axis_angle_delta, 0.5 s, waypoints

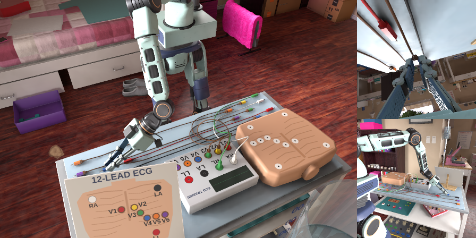R 503 -497 56, 0 -76 -65, 100 -2 2, 13. Base. Camera 1157 -542 860, -65 31 -69, 43 90 0

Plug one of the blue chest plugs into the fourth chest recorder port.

position: 1.0 4.9 8.6; rotation: 0.94 -0.29 -0.17 18.2; gripper: 0.0
base: 0.0 0.0 0.0
